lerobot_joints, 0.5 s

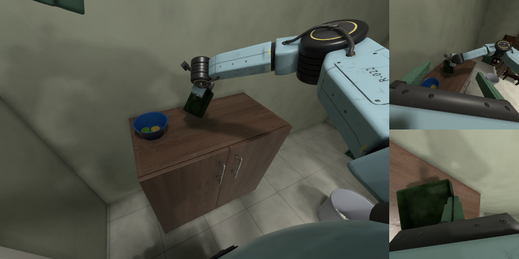R joints 106 37 -119 85 -128 66 25, 653 -319 994, 65 -39 -65, 33 -63 70, 2. L joints 80 29 -29 120 79 -78 -165, 407 35 1306, 48 -82 -31, -88 -46 -14, 110. Torso joints 257. Camera 98 -33 1296, 69 -30 -66, -40 -92 0
{"right_j1.pos": 105.7, "right_j2.pos": 36.6, "right_j3.pos": -119.4, "right_j4.pos": 84.8, "right_j5.pos": -127.7, "right_j6.pos": 65.8, "right_j7.pos": 25.5, "right_grip.pos": 2, "left_j1.pos": 79.6, "left_j2.pos": 28.8, "left_j3.pos": -29.0, "left_j4.pos": 120.3, "left_j5.pos": 78.5, "left_j6.pos": -77.9, "left_j7.pos": -164.7, "left_grip.pos": 100, "t1.pos": 256.6}

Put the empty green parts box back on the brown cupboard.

{"right_j1.pos": 103.6, "right_j2.pos": 54.4, "right_j3.pos": -117.5, "right_j4.pos": 85.1, "right_j5.pos": -113.7, "right_j6.pos": 55.7, "right_j7.pos": 18.8, "right_grip.pos": 0, "left_j1.pos": 79.6, "left_j2.pos": 28.8, "left_j3.pos": -29.0, "left_j4.pos": 120.3, "left_j5.pos": 78.5, "left_j6.pos": -77.9, "left_j7.pos": -164.7, "left_grip.pos": 100, "t1.pos": 256.8}
